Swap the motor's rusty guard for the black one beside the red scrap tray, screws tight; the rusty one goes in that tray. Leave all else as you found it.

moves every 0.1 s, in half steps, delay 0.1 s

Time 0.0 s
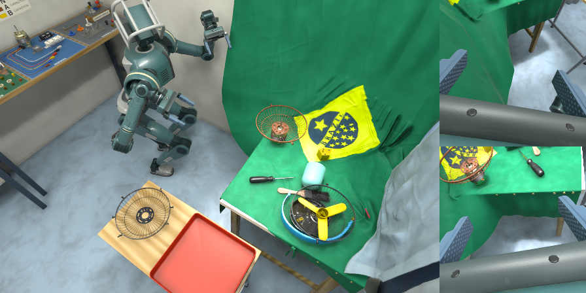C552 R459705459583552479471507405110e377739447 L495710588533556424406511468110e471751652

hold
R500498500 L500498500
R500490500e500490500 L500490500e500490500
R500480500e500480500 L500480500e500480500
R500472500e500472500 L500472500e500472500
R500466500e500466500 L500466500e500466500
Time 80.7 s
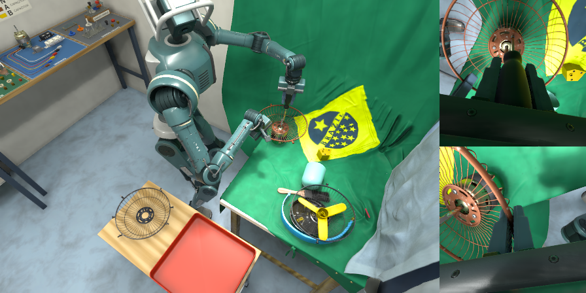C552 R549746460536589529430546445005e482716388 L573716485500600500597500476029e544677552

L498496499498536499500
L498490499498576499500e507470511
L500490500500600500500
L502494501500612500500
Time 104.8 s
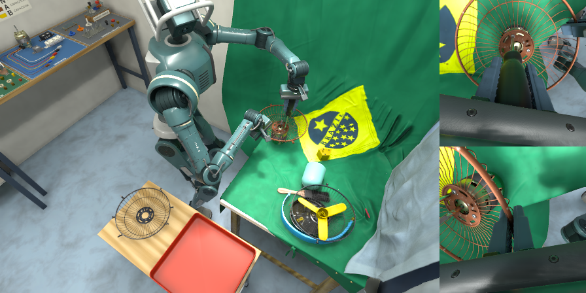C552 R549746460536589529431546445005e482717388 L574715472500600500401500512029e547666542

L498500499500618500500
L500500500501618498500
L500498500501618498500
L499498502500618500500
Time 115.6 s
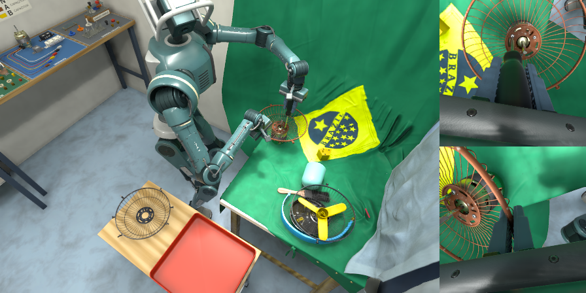C552 R549746460536589529431546445005e482716388 L574715472500600500429500571029e547664542

L497500501498618499500
L497500501500618500500
L500500500501618498500
L500502500501612498500
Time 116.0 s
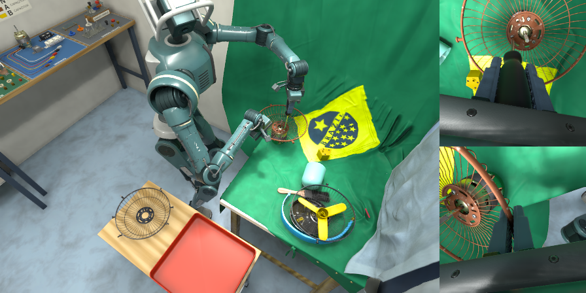C552 R549746460536589529431546445005e482716388 L573715472500600500511500599029e547663543

L500504500500594500500
L500506500500518500500
L500510500500436500500
L500508500500396500500
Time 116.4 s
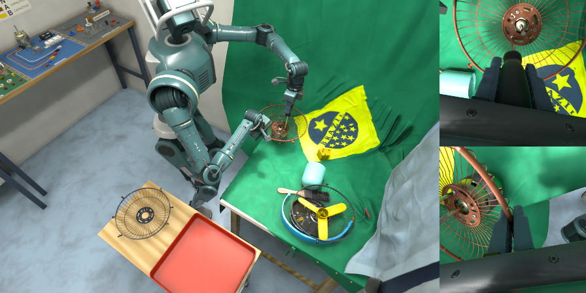C552 R549746460536589529431546445005e482716388 L573716472500600500546500589029e547662543

L500506500500386500500
L500506500502382501500
L500506500501380503500
L501506503499380502500e499520497
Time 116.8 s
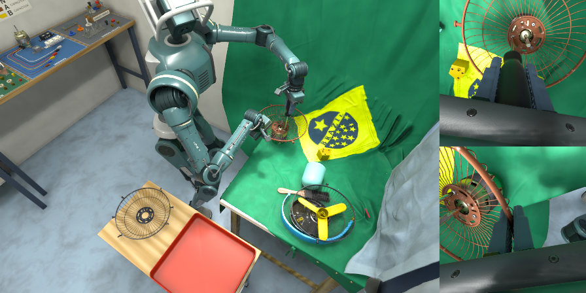C552 R549746460536589529431546445005e482716388 L573716472500600500462500593029e547663542

L499506502500380500500
L499506502502380501500
L500506500502380501500
L499506502502382501500
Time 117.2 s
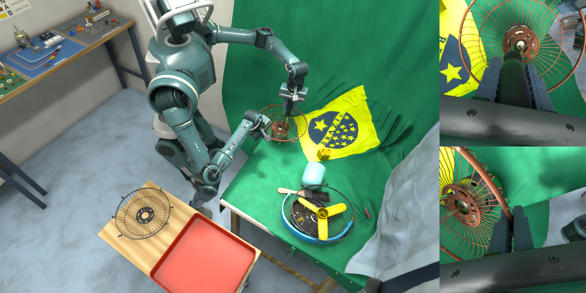C552 R549746460536589529431546445005e482717388 L574716472500600500404500528029e547666542

L499506502499382502500
L501506503499380502500
L499506502501380503500
L499506502502380501500
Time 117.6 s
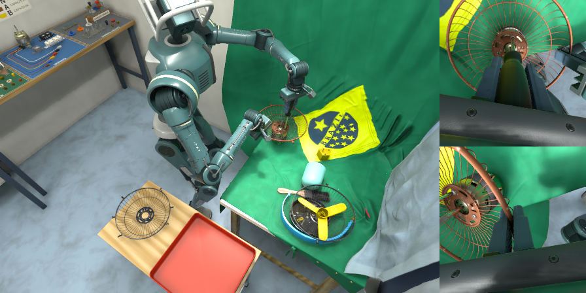C552 R549746460536589529431546445005e482717388 L574716472500600500418500442029e547668542

L499506502502382501500
L499506502501382503500
L499506502499380502500
L499506502500380500500
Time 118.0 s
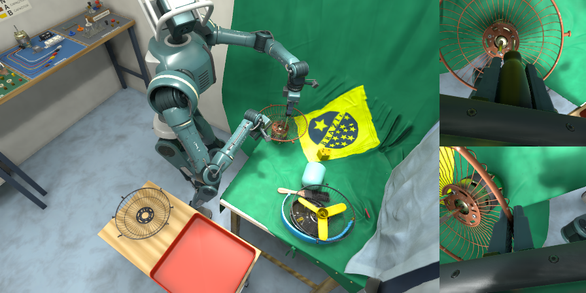C552 R549746460536589529431546445005e482717388 L574716472500600500494500400029e546670542

L499506502501380503500e495524496
L500506500501380503500
L500506500500384500500
L497504501500392500500
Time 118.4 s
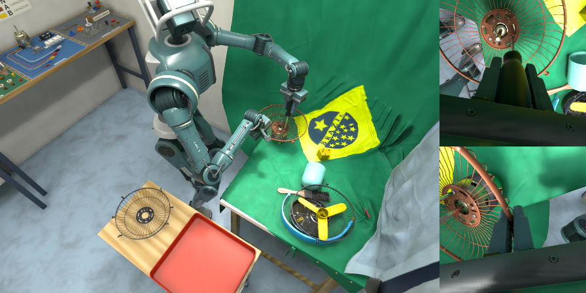C552 R549746460536589529431546445005e482717388 L574716472500600500574500433029e546674541

L499502502500412500500
L500502500500448500500
L500502500500480500500
hold
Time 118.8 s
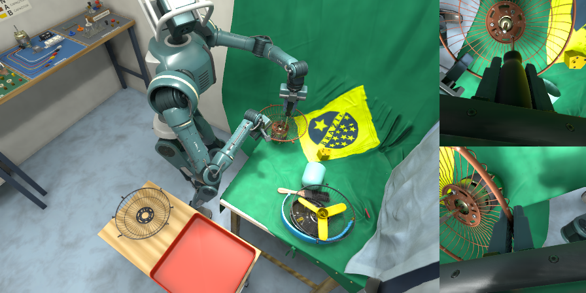C552 R549746460536589529431546445005e482717388 L573716472500600500598500479029e545676541

hold
L500496500500538500500
L500490500500576500500
L502490501500598500500
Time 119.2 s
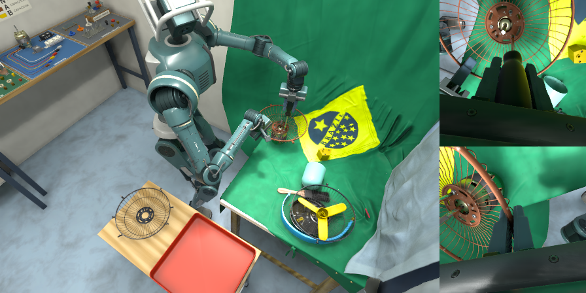C552 R549746460536589529431546445005e482717388 L573716472500600500592500461029e545675541

L500496500500612500500
L500498500499618497500
L500498500499618497500
L500498500500618500500
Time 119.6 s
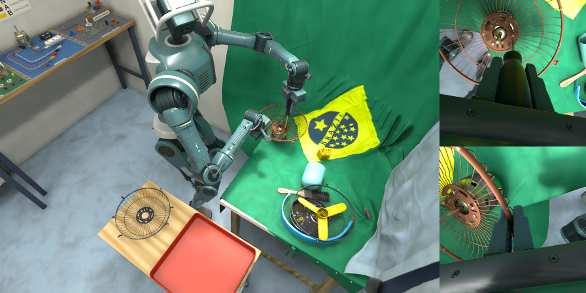C552 R549746460536589529431546445005e482717388 L574715472500600500532500405029e546672541

L500498500500618500500
L501500498499618497500
L500500500499618497500
L498498499500618500500
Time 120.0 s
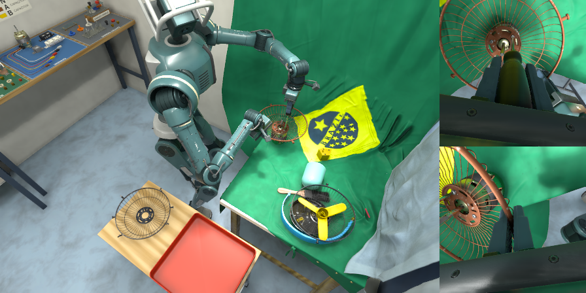C552 R549746460536589529431546445005e482717388 L574715472500600500447500415029e547669542

L498500499500618500500
L500500500500618500500
L500498500499618497500
L500498500499618497500
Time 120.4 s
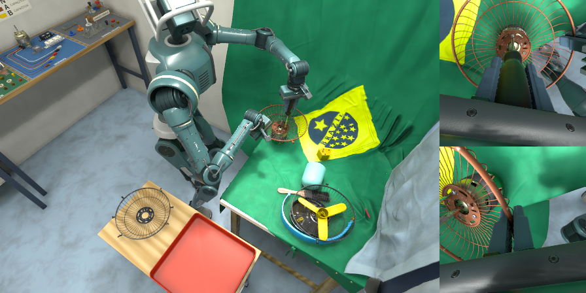C552 R549746460536589529431546445005e482717388 L574715472500600500401500489029e547666542

L498500499500618500500
L498500499500618500500
L500498500500618500500
L499498502501618498500
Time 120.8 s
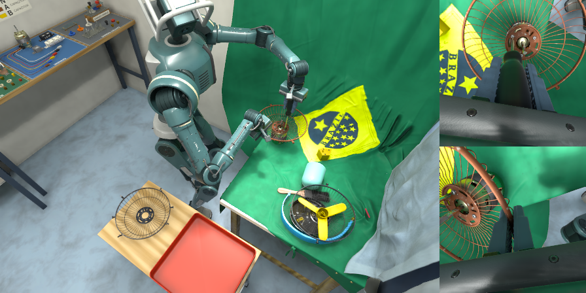C552 R549746460536589529431546445005e482717388 L573715472500600500429500571029e547664542

L498500499501620498500
L498500499500618500500
L500500500500616500500
L502502501498612499500
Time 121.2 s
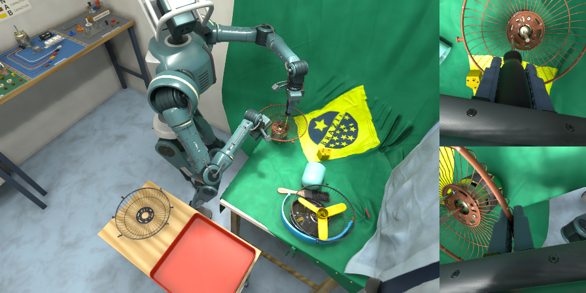C552 R549746460536589529431546445005e482717388 L573715472500600500511500599029e547663542

L499504502500594500500
L499508502500518500500
L500510500500436500500
L500506500500396500500
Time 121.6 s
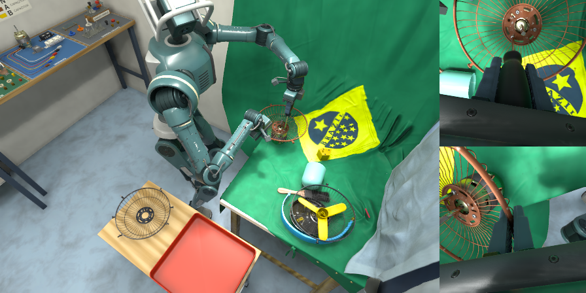C552 R549746460536589529431546445005e482717388 L573716472500600500546500589029e547663543

L500506500502384501500
L500506500502382501500
L500506500502380501500e497520497
L500506500500380500500
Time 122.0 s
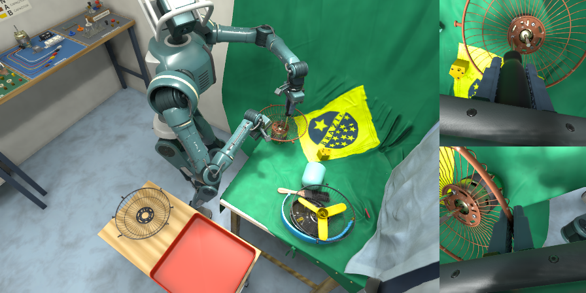C552 R549746460536589529431546445005e482717388 L573716472500600500462500593029e547664542

L501506503500380500500
L501506503499380502500
L501506503501380503500
L500506500502380501500
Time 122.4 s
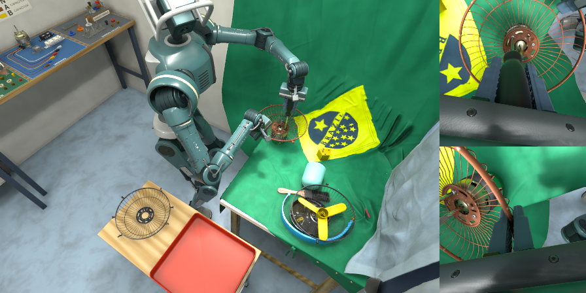C552 R549746460536589529431546445005e482716388 L574716472500600500404500528029e547667542

L500506500502380501500
L499506502502380501500
L499506502500382500500
L499506502500380500500
